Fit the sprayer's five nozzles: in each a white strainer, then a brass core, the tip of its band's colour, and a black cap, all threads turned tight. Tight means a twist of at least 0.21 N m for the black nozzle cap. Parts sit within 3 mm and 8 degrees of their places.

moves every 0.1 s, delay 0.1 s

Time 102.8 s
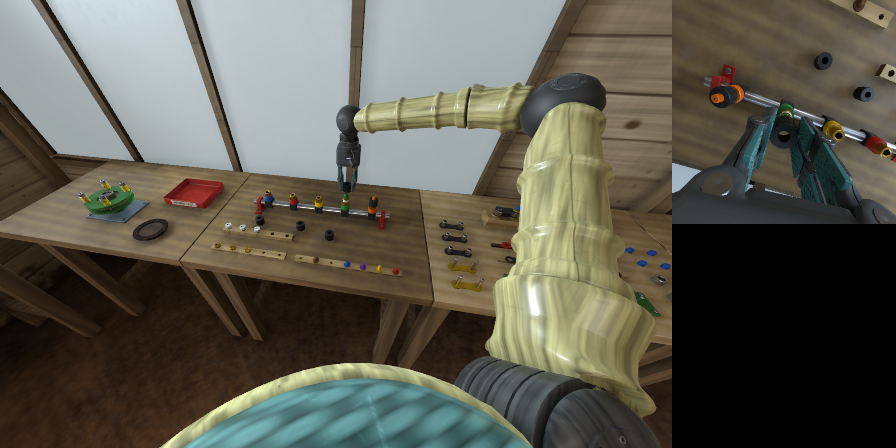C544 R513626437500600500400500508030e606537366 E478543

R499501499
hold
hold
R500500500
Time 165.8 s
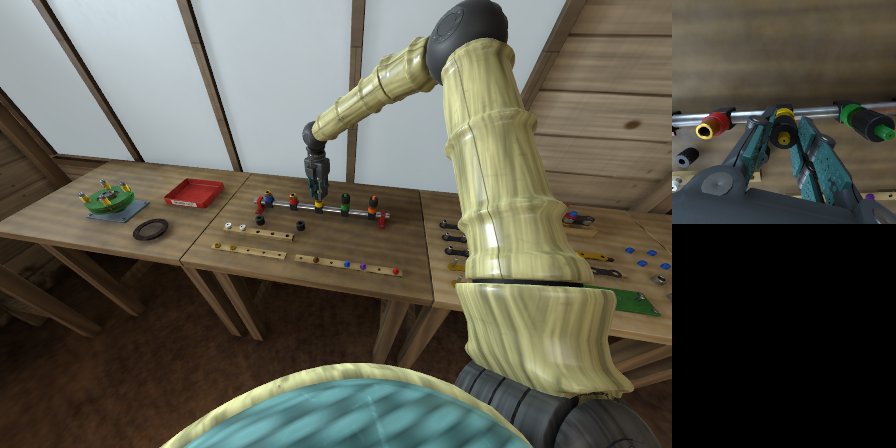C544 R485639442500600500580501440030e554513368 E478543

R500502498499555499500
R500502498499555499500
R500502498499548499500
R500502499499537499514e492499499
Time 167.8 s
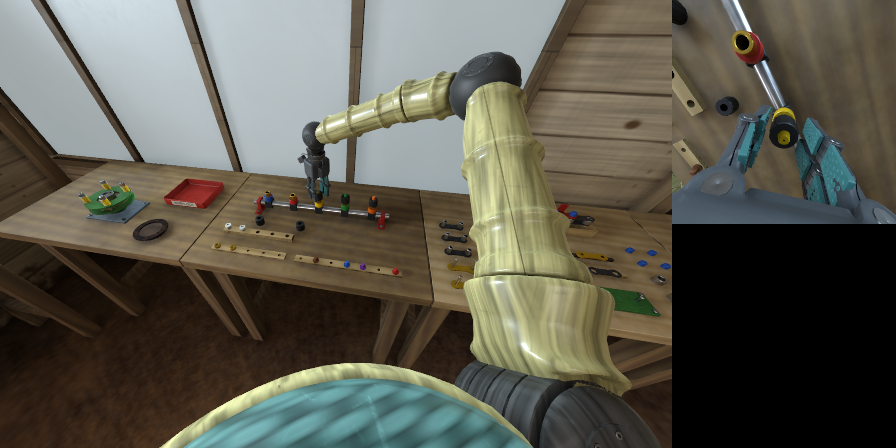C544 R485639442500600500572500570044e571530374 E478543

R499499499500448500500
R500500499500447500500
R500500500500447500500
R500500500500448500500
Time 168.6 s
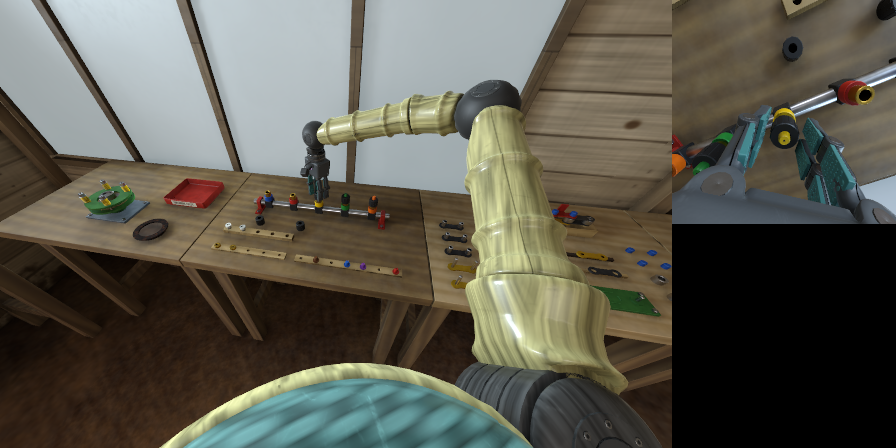C544 R485639442500600500428500570044e579541377 E478543

R500500500501448500500
R499499499501453500500
R499499499500463500500
R500500499500477500500
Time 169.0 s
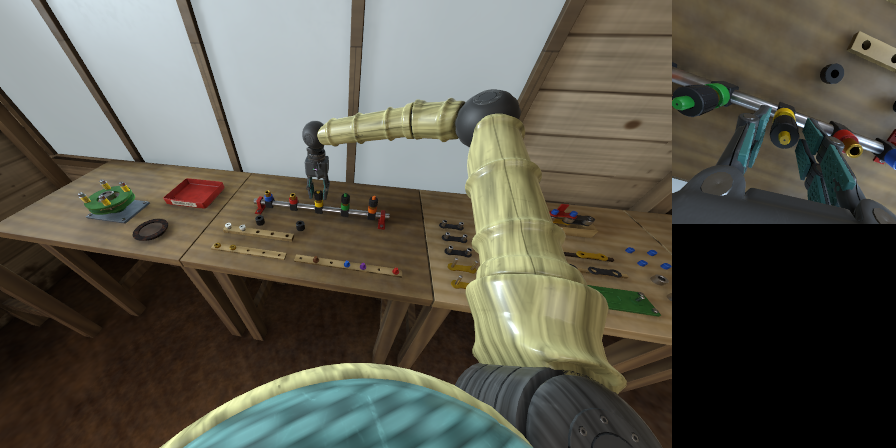C544 R485639442500600500400500504044e581545378 E478543

R500500500500490500500
hold
hold
hold
R499499500500510500480
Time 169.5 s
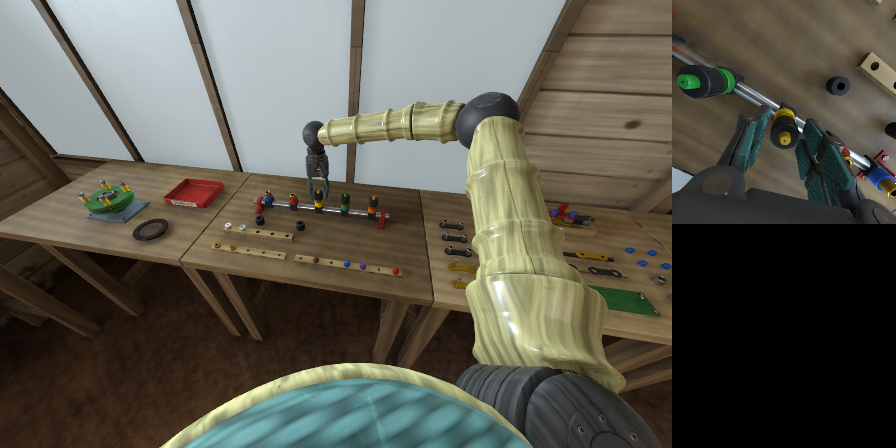C544 R485639442500600500401500490044e582547378 E478543

R499499499500522500500e496489498
R499500499500535500500e493483497
R500500499500546500500
R500500499500552500500
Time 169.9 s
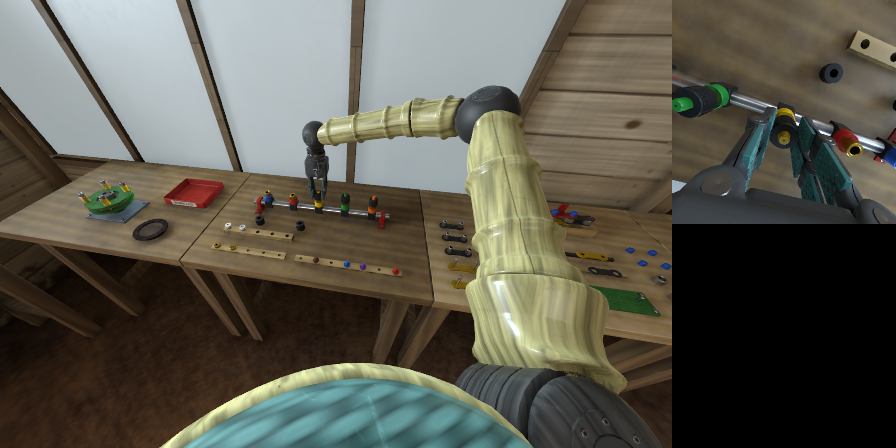C544 R485639442500600500402500521030e580543377 E478543

R500500499499553500500
R500500499499553500500
R500500499500552500500
R500500499499552500500
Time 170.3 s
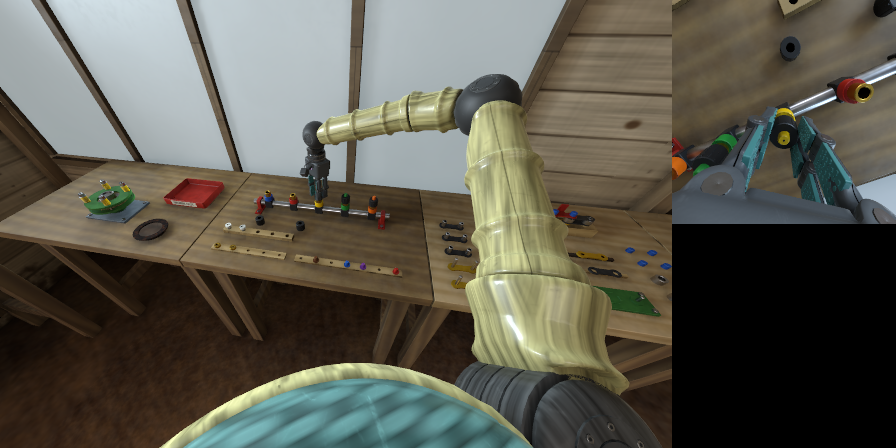C544 R485639442500600500446500584030e577538376 E478543

R500500499499553500500e489485497
R500500499499553500500
R500500499499552500500
R500500499499552500500
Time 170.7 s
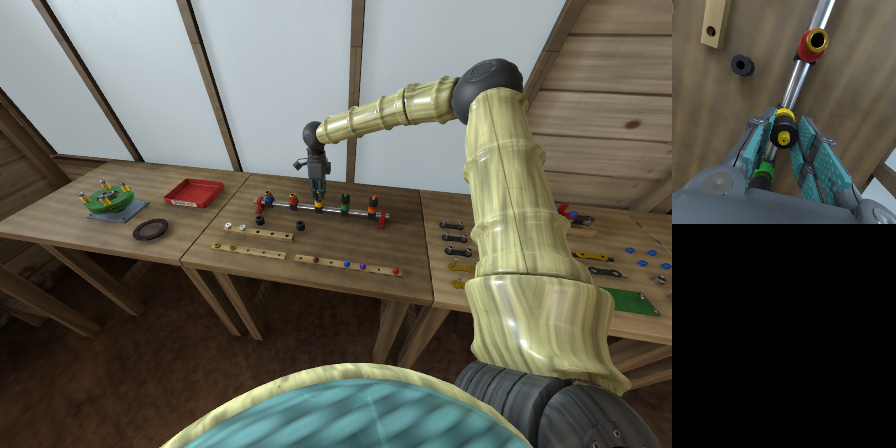C544 R485639442500600501522499597030e573532375 E478543

R500500499499553500500
R500501499499554500500
R500501499498554500500e484484495
R500501499498555500500
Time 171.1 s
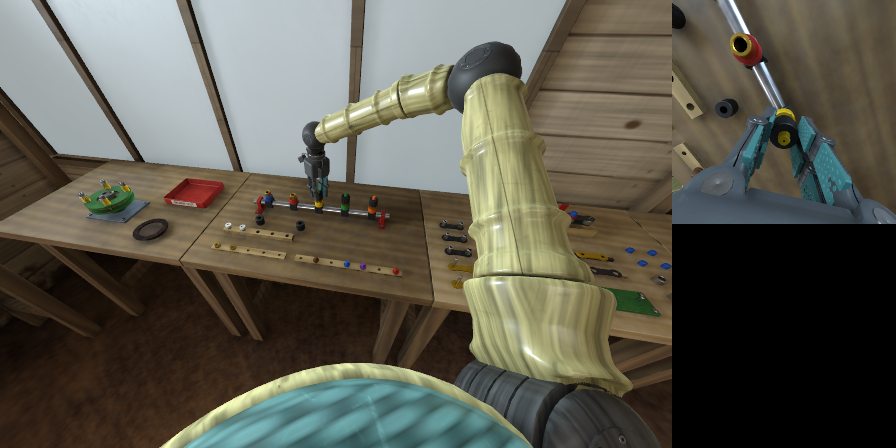C544 R485639442500600501586499552030e568526373 E478543

R500501499499555500500
R500501499499555500500
R500501499499555500500
R500501499499556500500
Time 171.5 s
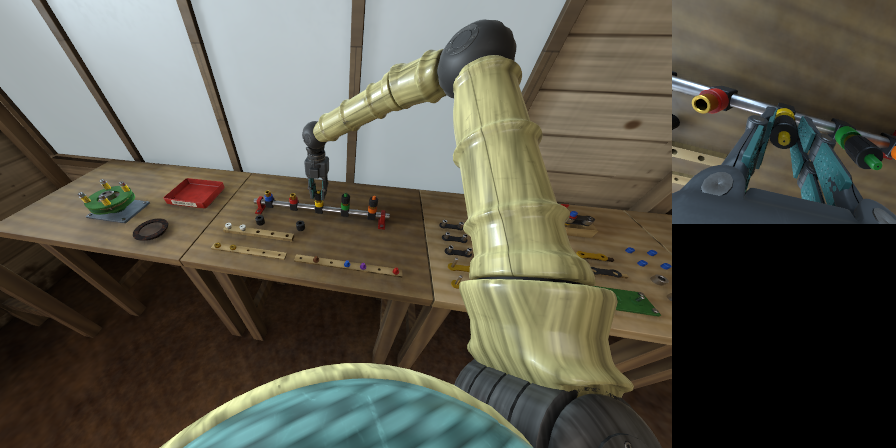C544 R485639442500600500596500472030e561518371 E478543

R500501499499556500500e474482491
R500502499499555499500
R500502498499555499500
R500502498499550499500e478489493
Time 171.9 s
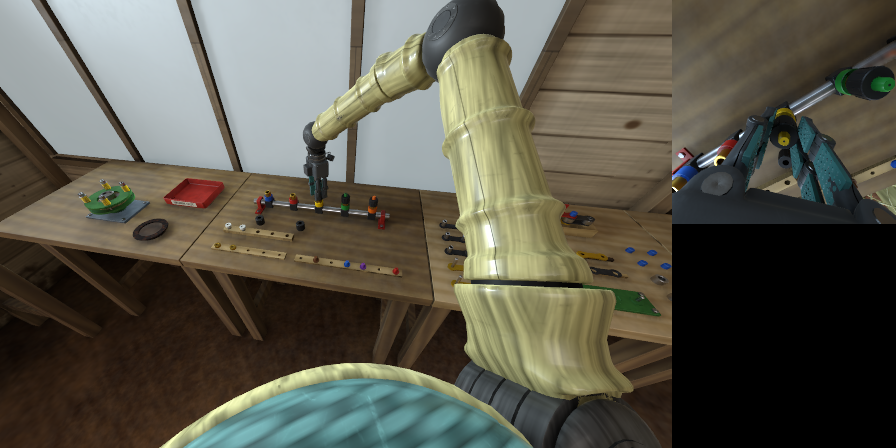C544 R485639442499600500543501410030e550511367 E478543

R500502499499539499500e492497498
R500502499499521499514e505505503
R501501499499499499500
R500501499499478500500
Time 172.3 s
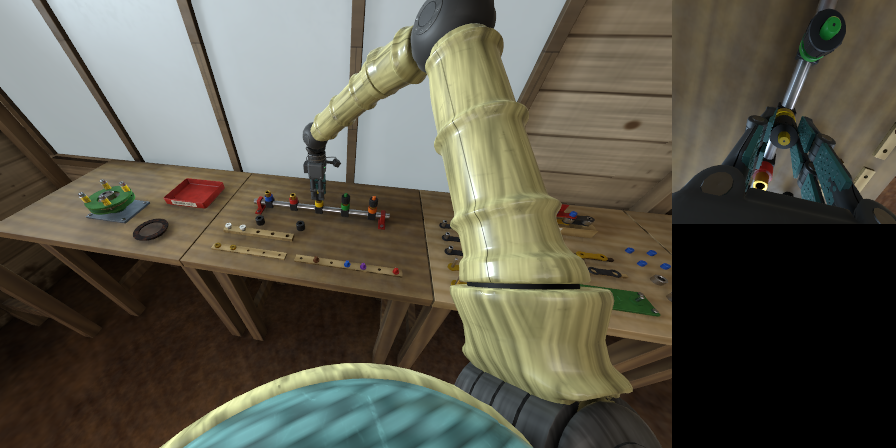C544 R485639442500600501487501401032e547509366 E478543

R498499499500461500500
R500500499500452500500
R500500500500449500500
R500499501500449501500
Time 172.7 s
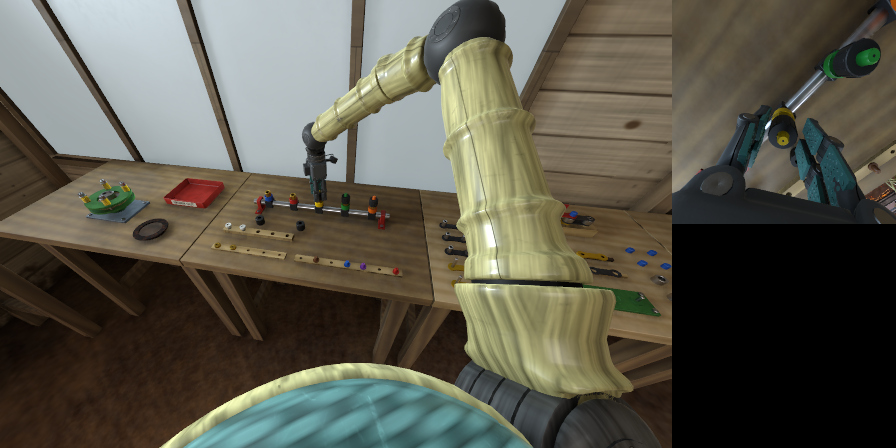C544 R485639442500600500537500407044e554514369 E478543

R499499500500449501500e519514506
R500499499501449500500
R499500499501449500500
R499500499500449500500
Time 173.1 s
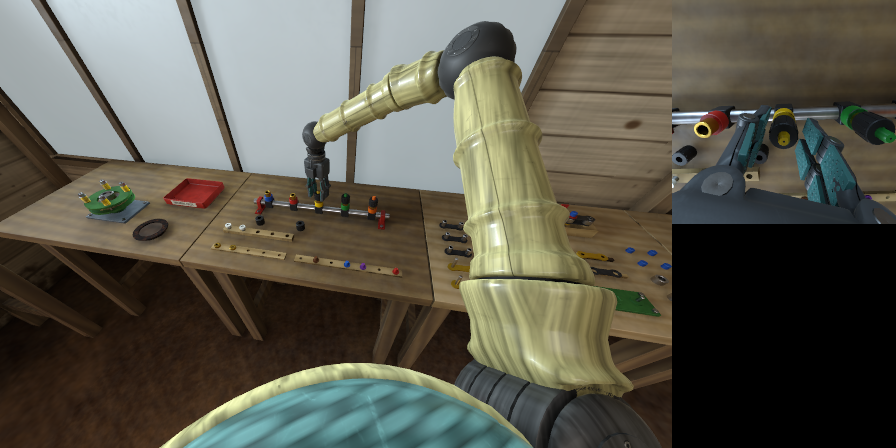C544 R485639442500600500592500460044e563520371 E478543

R500500501500449500500
R500500500500449500500
R500499499500449501500
R499499499500449501500
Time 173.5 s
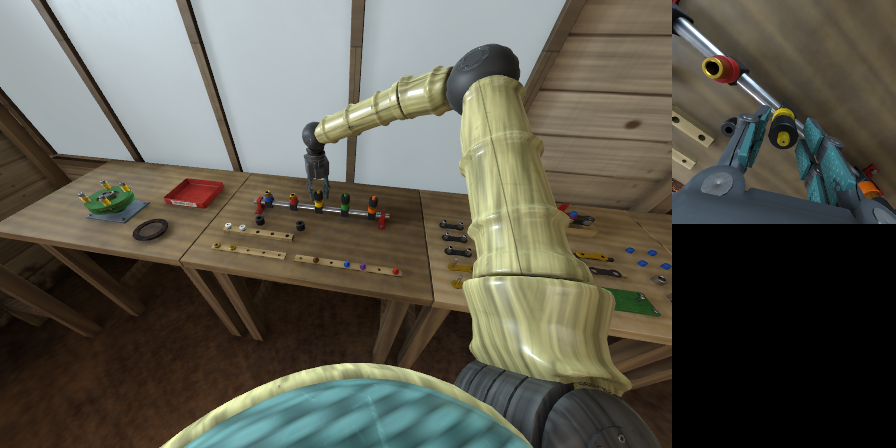C544 R485639442500600500593500536044e570528374 E478543

R500500500501449500500e510511502
R500500500501449500500
R499499500500449500500
R499499500500449500500
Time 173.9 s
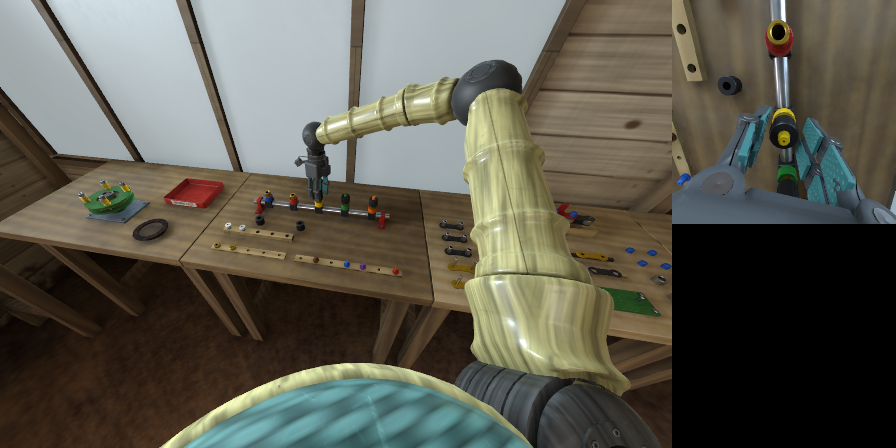C544 R485639442500600500542500591044e575534375 E478543

R500501500500449500500
R500500499500449500500
R500499499501449500500
R499499499501449500500
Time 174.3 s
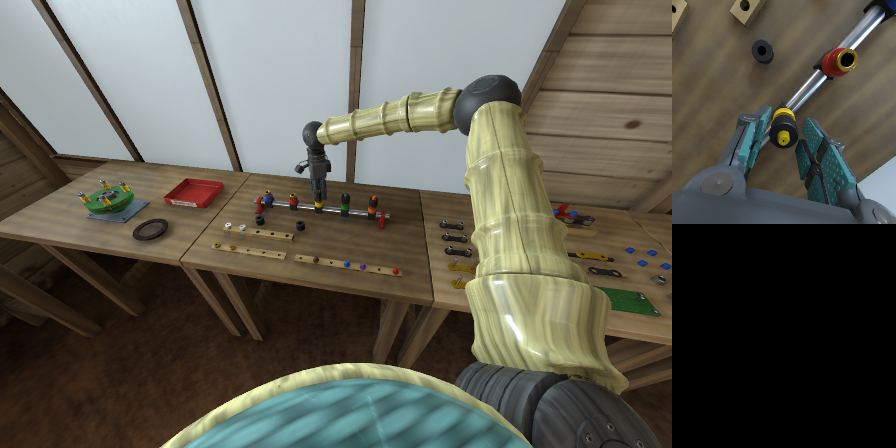C544 R485639442500600500466500594044e578539376 E478543

R500500500500449500500
R500500500500449500500
R499500500500449500500
R499500499500454500500
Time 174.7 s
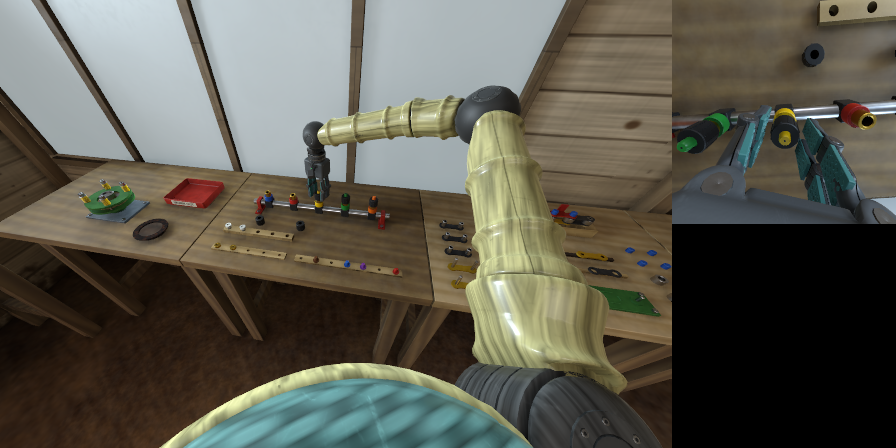C544 R485639442500600500410500544044e581544377 E478543

R500500499500464500500
R500499500501476500500
R500499500501489500500
hold
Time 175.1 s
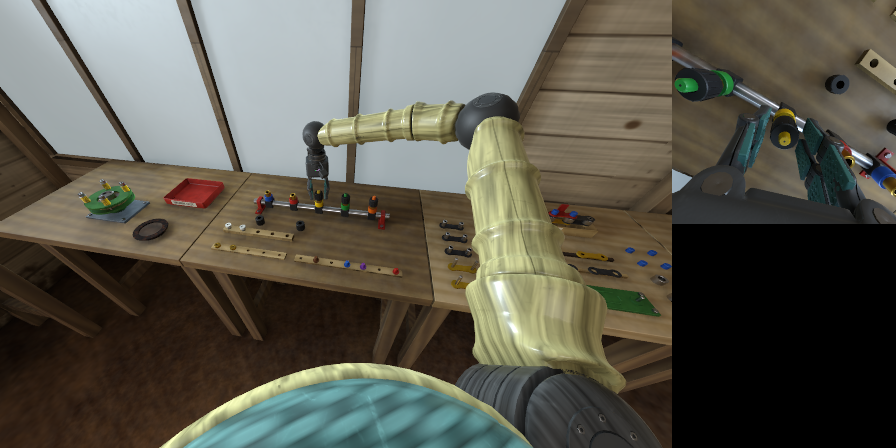C544 R485639442500600500401500490044e582547378 E478543

hold
R499500500500510500480
R499500500500522500500e494490499
R499499499499536500500e492482497
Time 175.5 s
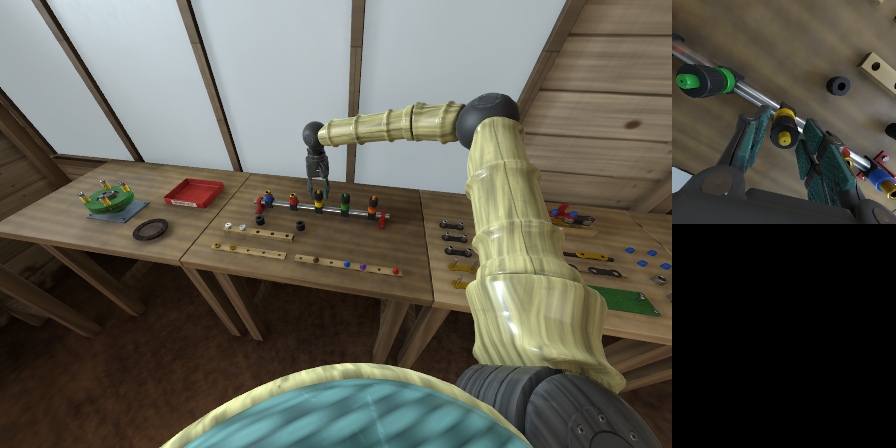C544 R485639442500600500400500493042e582547378 E478543

R500499499499547500500
R500499499500552500500
R500499499500552500500
R500499499499552500500
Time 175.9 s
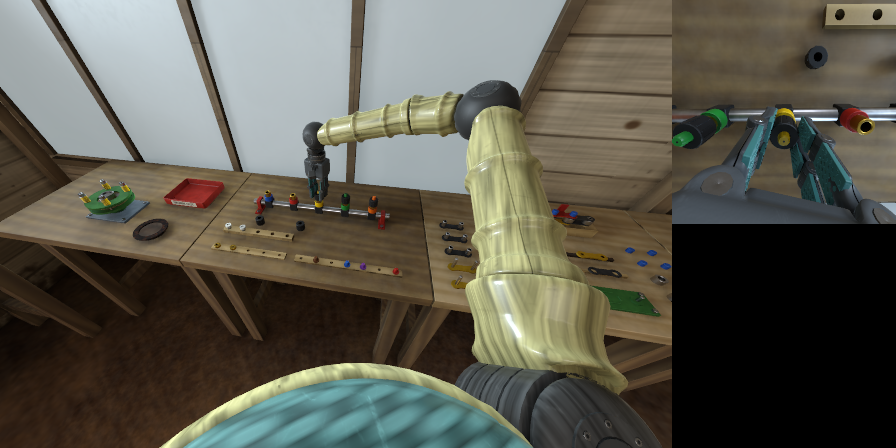C544 R485640442500600500416500554030e579541377 E478543

R500499499499553500500
R500499499499553500500
R500499499499553500500
R500499499499553500500
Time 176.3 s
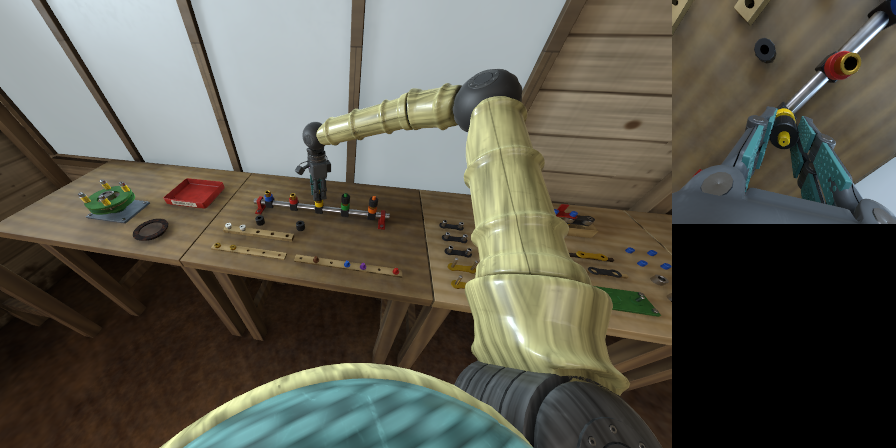C544 R485640442500600501480499598030e576536376 E478543

R500499499499552500500
R500499499499552500500e487485497
R500499499499553500500
R500499499499553500500
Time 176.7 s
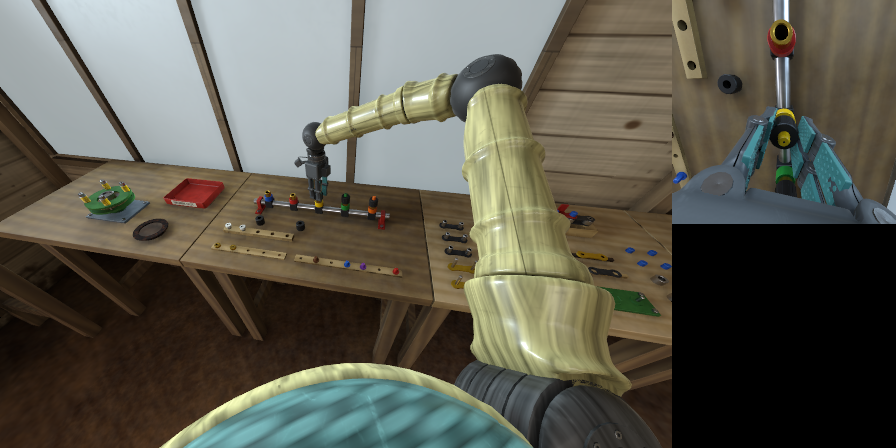C544 R485640442500600501556499583030e572530374 E478543

R500500499499554500500
R500500499499555500500e484484495
R500500499499556500500
R500500499499556500500
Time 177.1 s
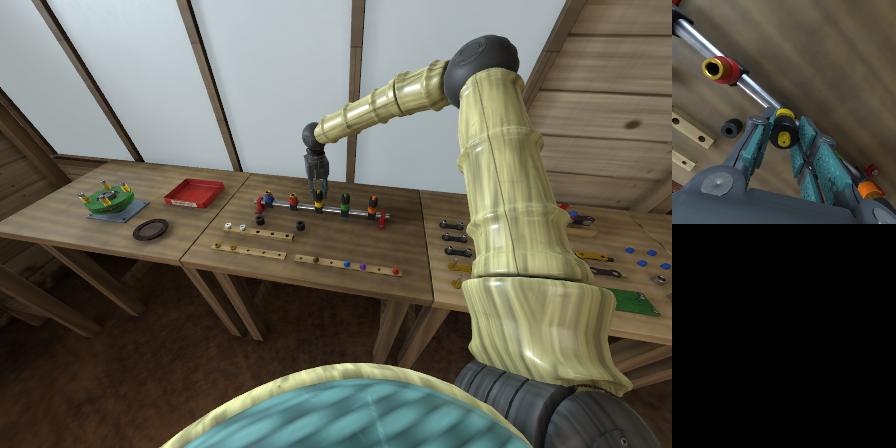C544 R485640442500600501599500516030e565523372 E478543

R500500499499555500500e480483493
R500500499499555500500
R500500499499555500500
R500501499499555500500e474483491
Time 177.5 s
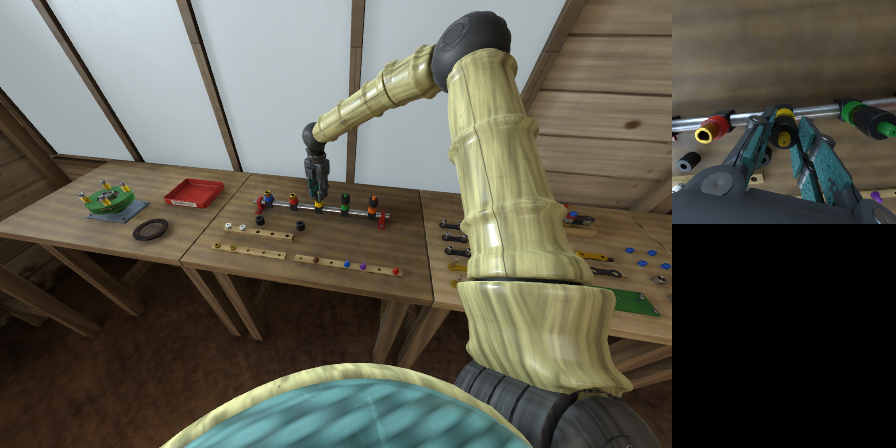C544 R485640442500600500578500437030e557516370 E478543

R500501499499555500500
R500501499499550499500e478489493
R500501499499539499500e493498498
R501501499499521499514e505504502
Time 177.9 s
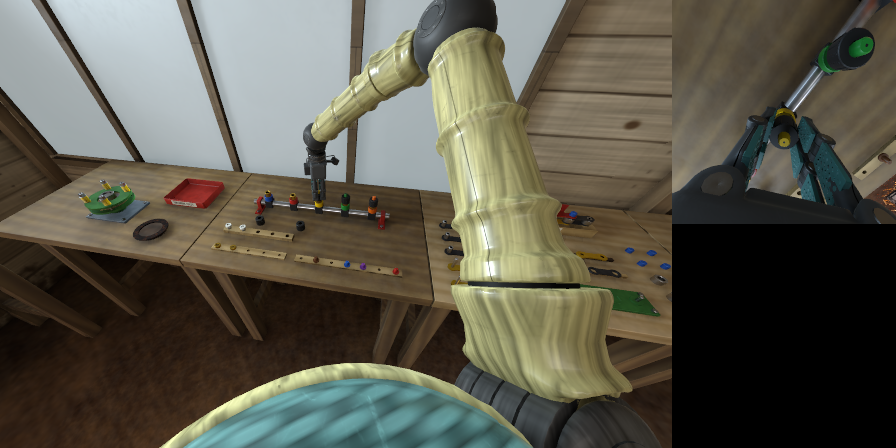C544 R485640442499600500508501400030e547509366 E478543

R501500499499499499500
R500500499500478500500
R499500499500461500500
R499500499500451500500
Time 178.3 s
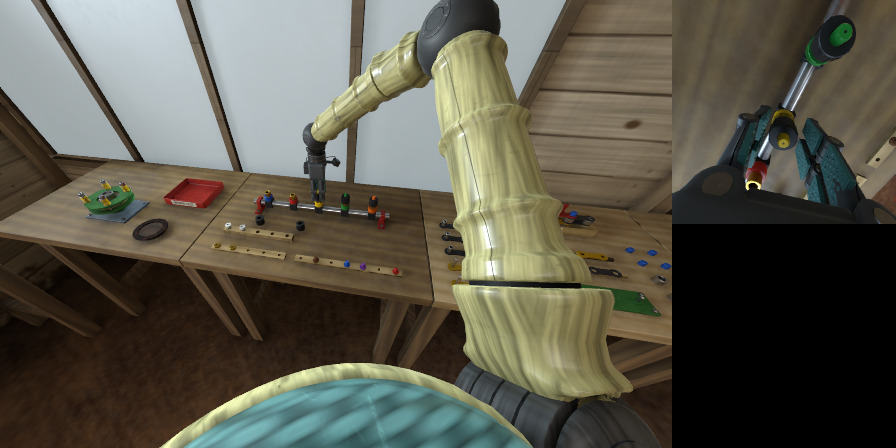C544 R485639442500600500505500400044e550511367 E478543

R500499500500448500500
R500499500500447500500
R499500500500447500500
R499499500501448501500
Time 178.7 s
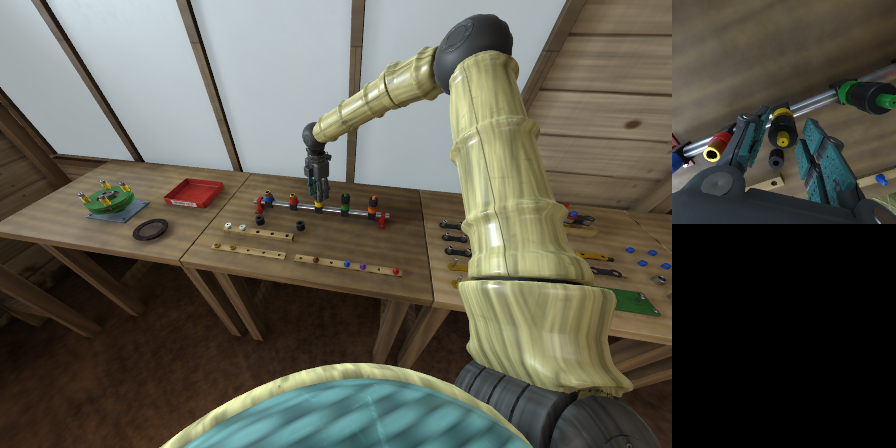C544 R485640442500600500573500431044e560518371 E478543

R500500500501448501500e516514505
R500499500500448500500
R499499499500448500500
R499500500500448500500
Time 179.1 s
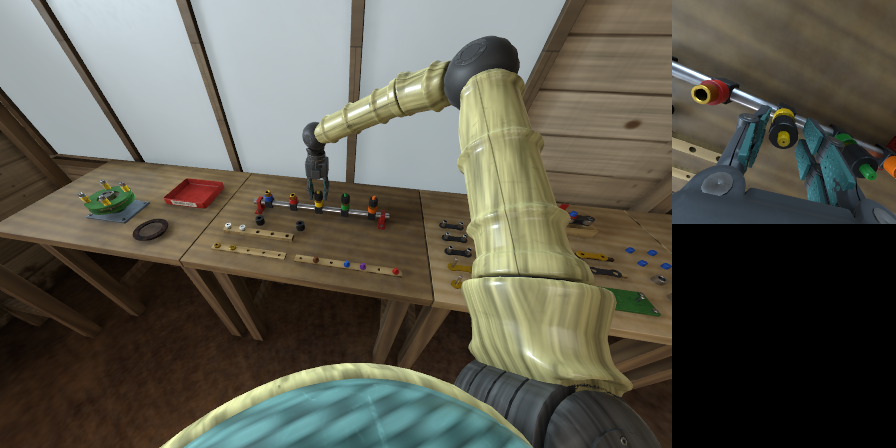C544 R485640442500600500600500504044e567525373 E478543

R500500500500448500500
R500500500501448501500
R499499499501448501500
R500499499500448500500
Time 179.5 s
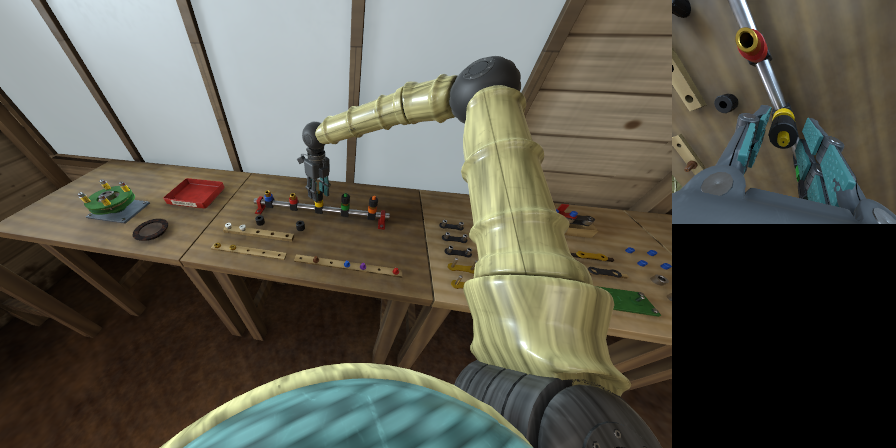C544 R485640442500600500568500574044e573532375 E478543

R500500500500448500500
R500501500500448500500
R500500500501447500500e505509502
R499499499501447500500
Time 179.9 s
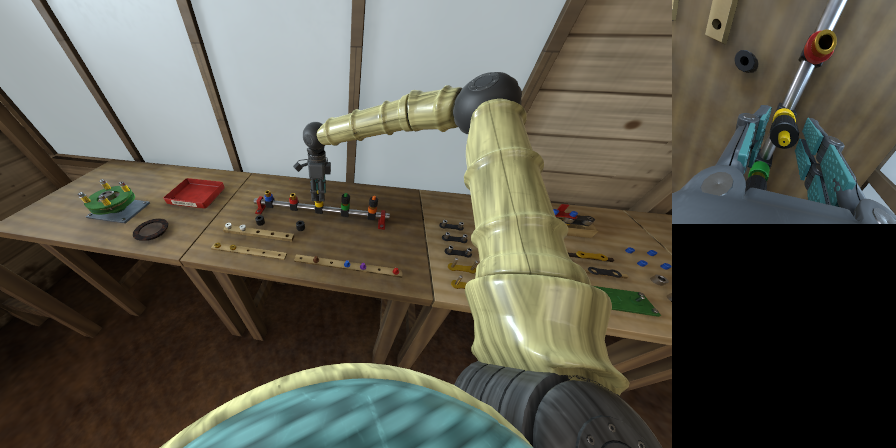C544 R485640442500600500495500600044e577538376 E478543

R499499499500448500500
R500499500500448500500
R500500500500448500500
R500500500501448500500
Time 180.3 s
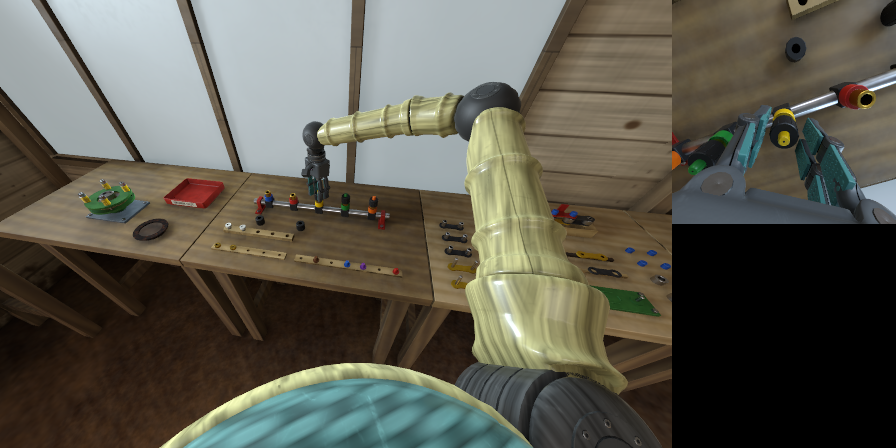C544 R485640442500600500425500566044e580543377 E478543

R499499499501448500500
R499500499500448500500
R500500500500448500500
R500500500501452500500
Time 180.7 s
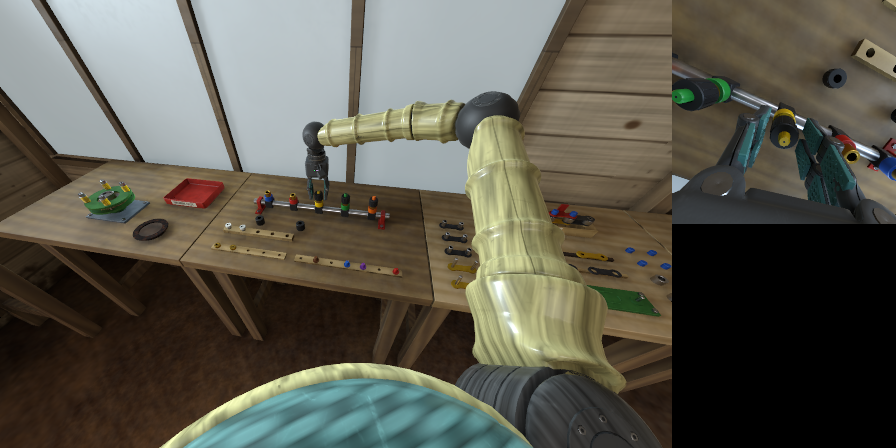C544 R485640442500600500400500493044e582547378 E478543

R500500499501463500500
R499499499500476500500
R499499500500489500500
hold
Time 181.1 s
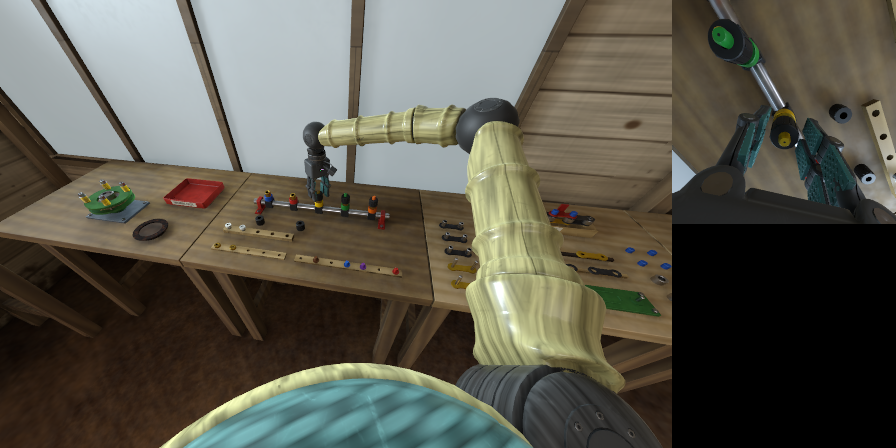C544 R485640442500600500419500441044e583550378 E478543

hold
R500499499500509500480
R500499499500520500500
R499500499500534499500
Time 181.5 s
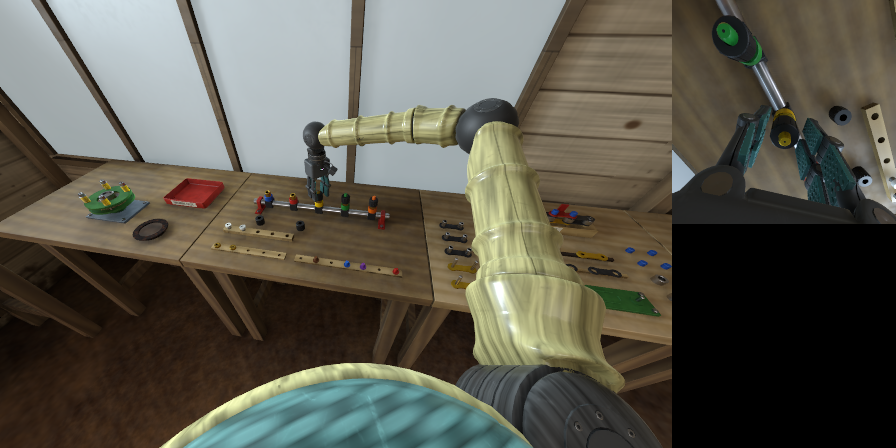C544 R485640442499600500418500443043e583549378 E478543

R500500500499545499500
R500500500499550500500
R500500500500551500500
R500500500500551500500
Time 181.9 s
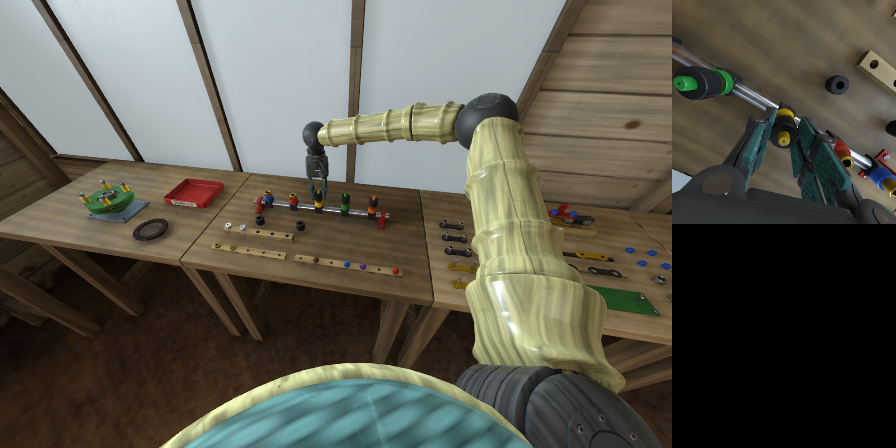C544 R485640442500600500400500501030e582547378 E478543

R500500500500551500500
R500500500500551500500
R500500500499551500500
R500501500499551500500
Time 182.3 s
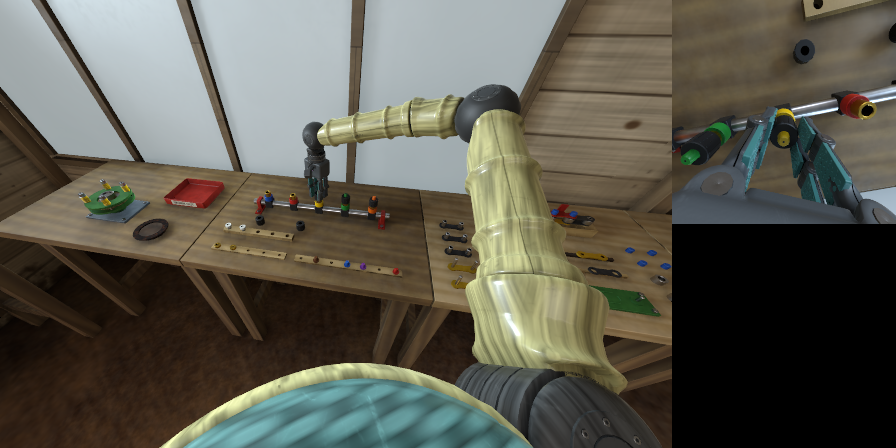C544 R485640442500600500429500571030e580543377 E478543

R500501500499551500500
R500501499499551500500
R500501499499551500500e492486497
R500501499499551500500
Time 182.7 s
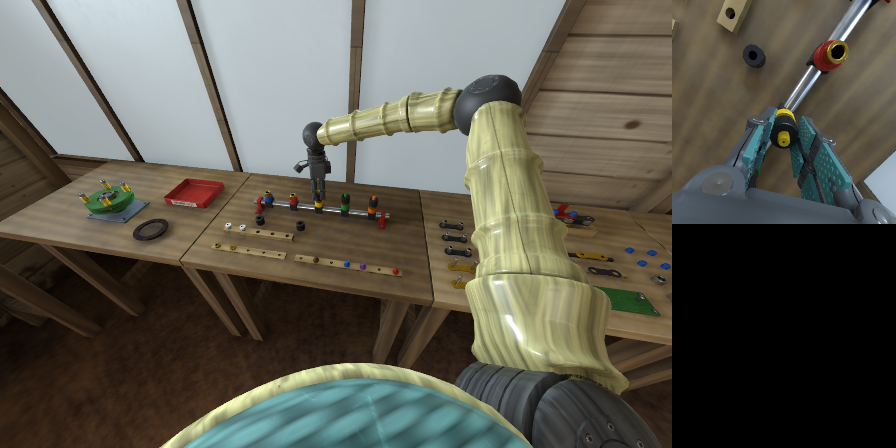C544 R485640442500600501499499600030e577538376 E478543

R500501499499551500500
R500501499499551500500
R500501499499550500500
R500501499498551500500
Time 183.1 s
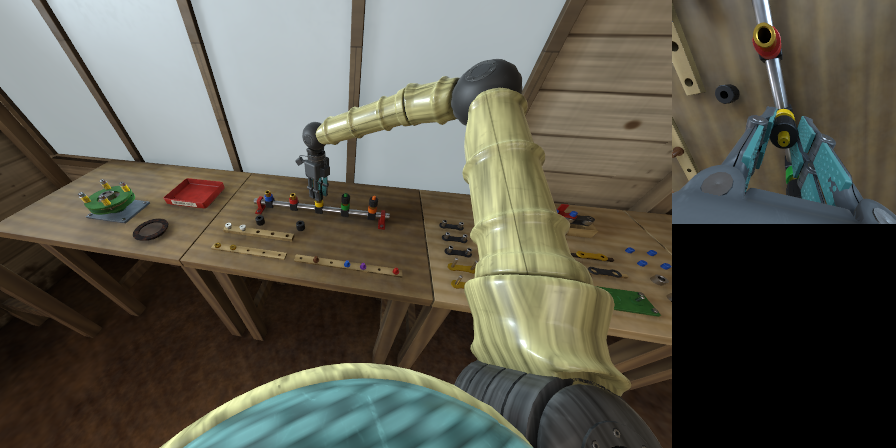C544 R485639442500600501569499573030e573532375 E478543

R500501499498550500500
R500501499499544500500
R500501499499538500500
R500501499499531500500e490490497
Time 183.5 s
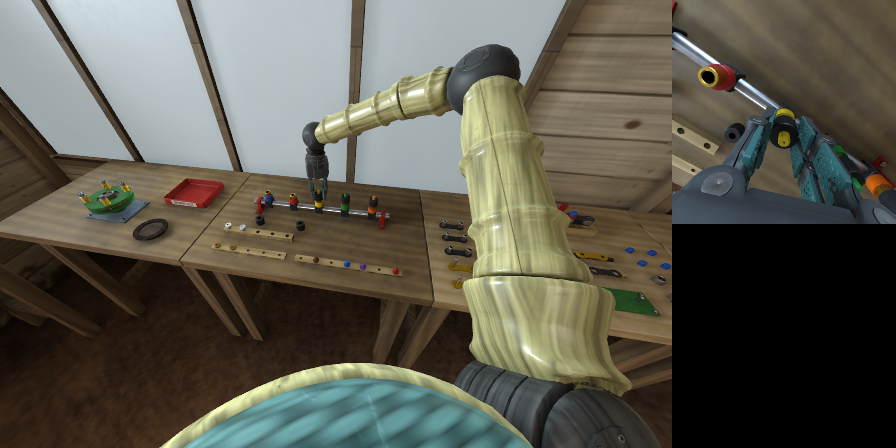C544 R485639442500600500600500509030e569527374 E478543

R500501499499525500500
R500501499500521500500
R500501499500518500500
R500501499500516500500
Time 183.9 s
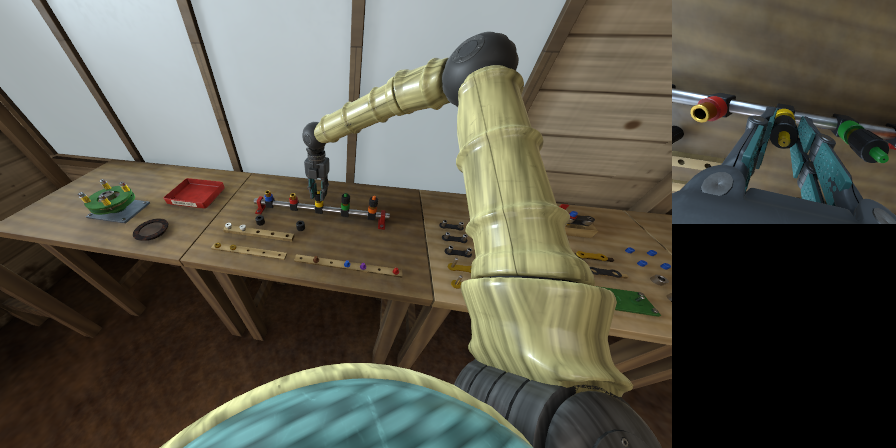C544 R485639442500600500595500468030e565523372 E478543

R500501499500515500500
R500501499499516500500
R500501499499516500500
R500501499500516500500
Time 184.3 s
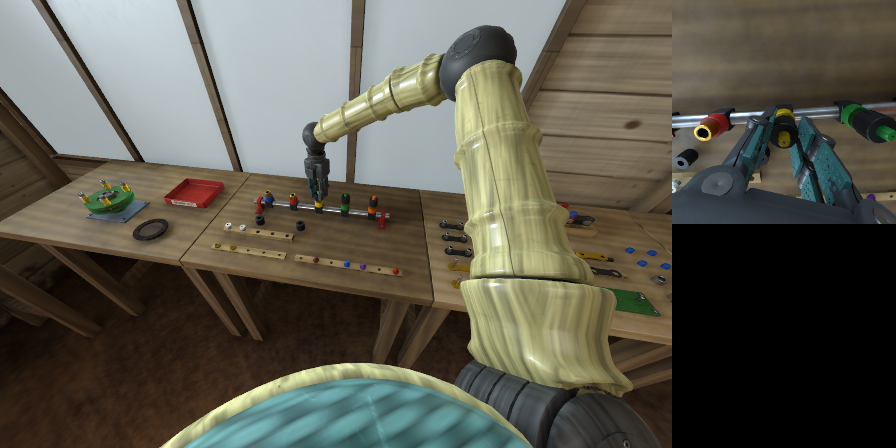C544 R485639442500600500584500446030e563521372 E478543

R500501499500515500500
R500502499500515500500
R500502499500516500500
R500502499499516500500
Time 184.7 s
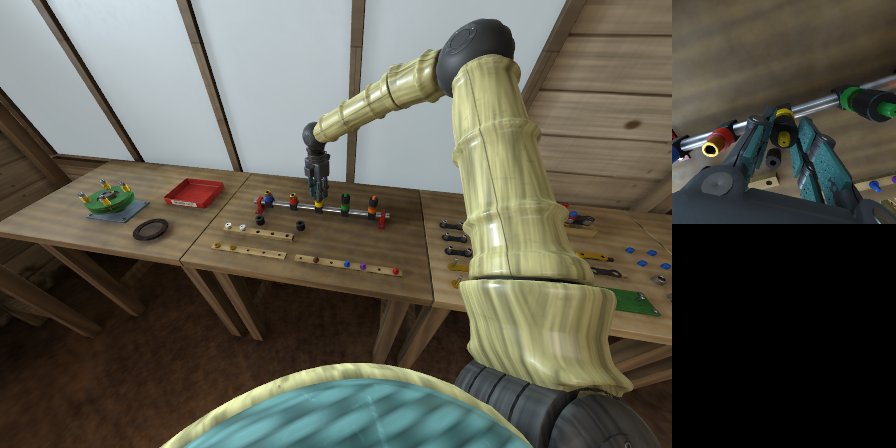C544 R485639442500600500569500427030e561519371 E478543

R500502499499516500500
R500502499500516500500
R500502499500515500500
R500502499499515500500
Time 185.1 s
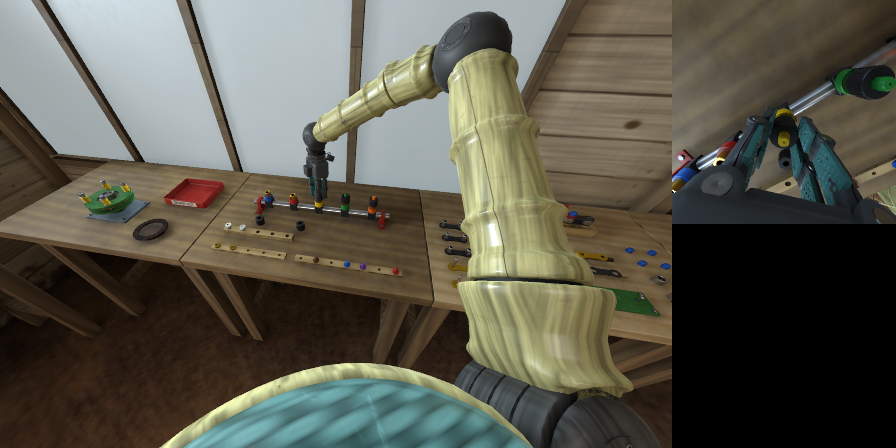C544 R485639442500600500549501413030e558516370 E478543

R500502499499516500500
R500502499499516500500
R500502499499516500500
R500502499499515500500
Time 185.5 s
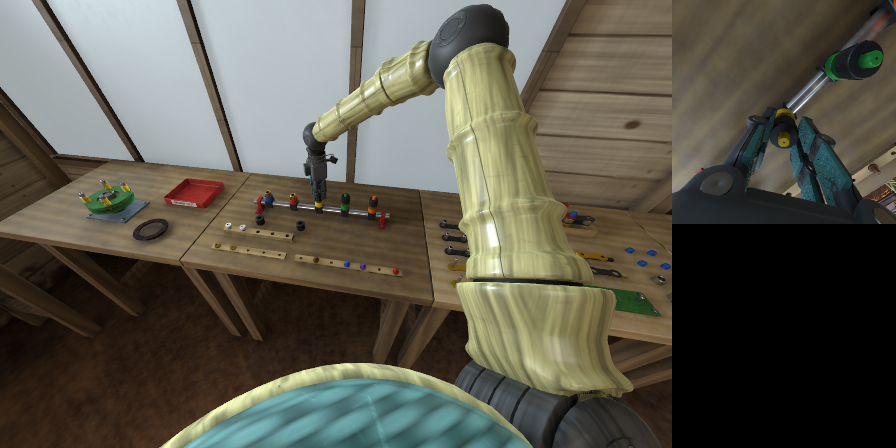C544 R485639442499600500526501403031e555514369 E478543

R500500500500499500500
hold
hold
hold
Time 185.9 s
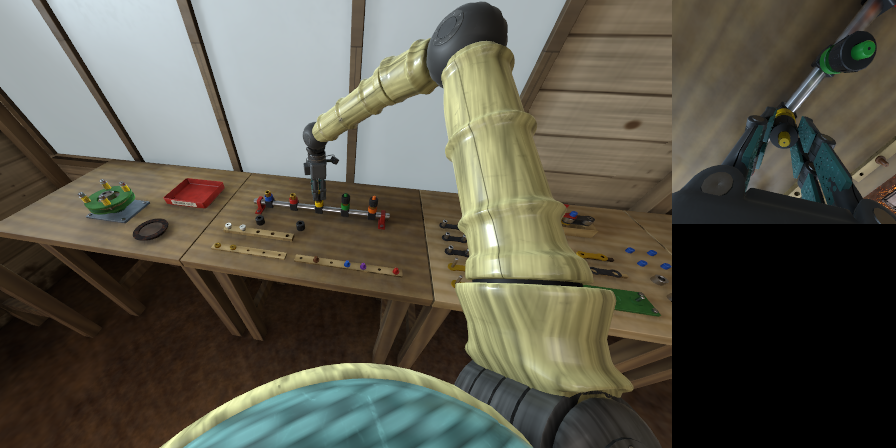C544 R485639442500600500520500402030e555514369 E478543

hold
R500500500500503500500
R500500500500508500500
R500500500500510500500
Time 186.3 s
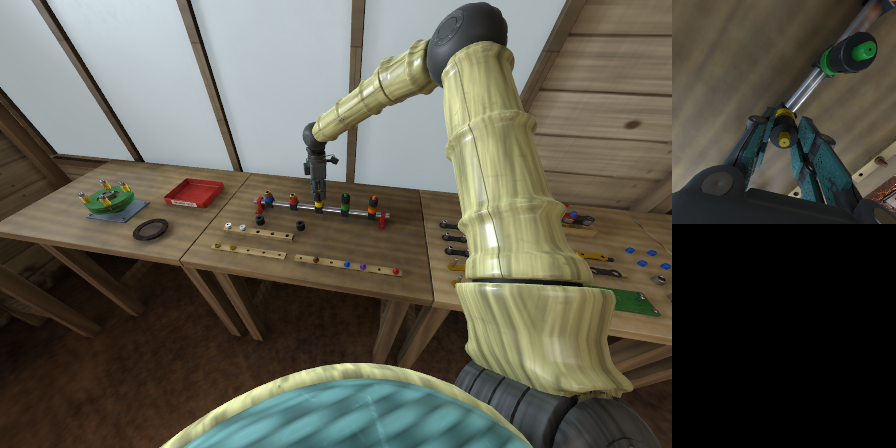C544 R485639442500600500520500402030e555514369 E478543

R500500500500509500500
R500500500500506500500
hold
hold
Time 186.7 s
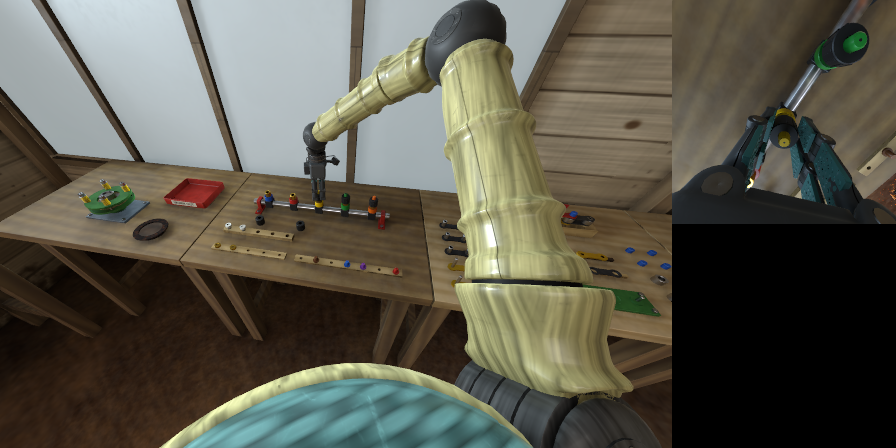C544 R485639442499600500510500401030e554513369 E478543

R500499500500502500514
R500498500
hold
R499498499
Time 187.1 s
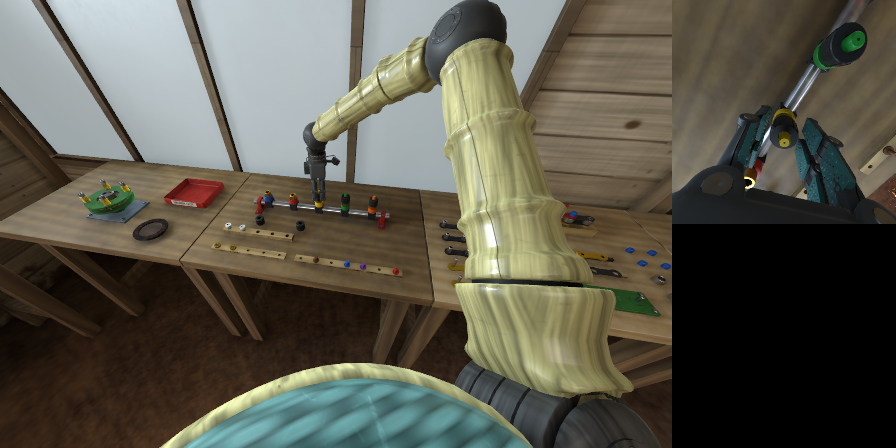C544 R485639442499600500508500400045e554513368 E478543

R499493499
R500487500
R500480500
R497477498500498500500
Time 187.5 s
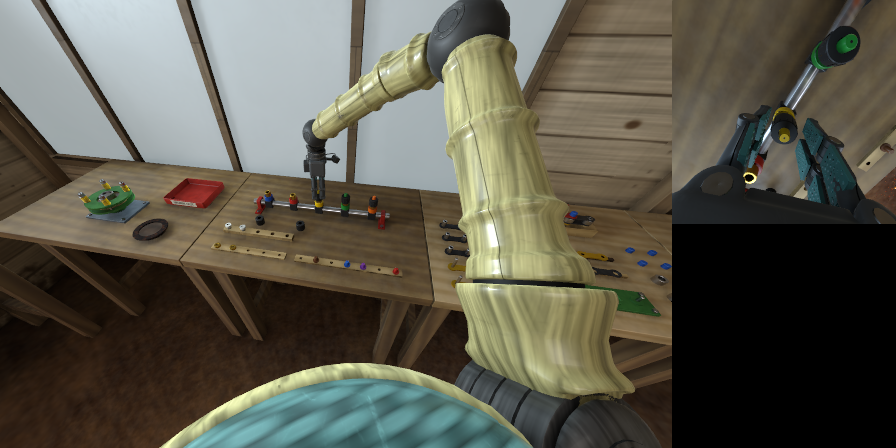C544 R485636442499600500508500400044e554511367 E478543

R482477492500492500500
R465480486500485499500
R456488483500482499500
R452496482500482500500
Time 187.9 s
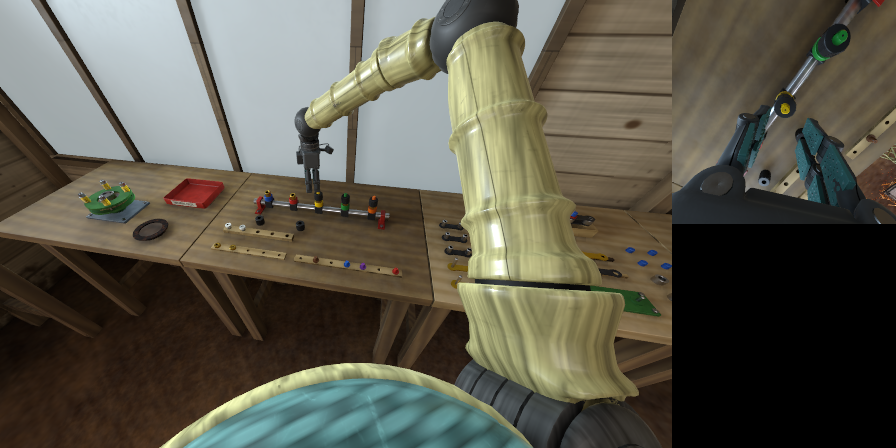C544 R478627439499600500520500402044e552508365 E478543

R454502482500482500500
R454505483500482500500
R453508483500481500500e470509502
R454510483500481500500
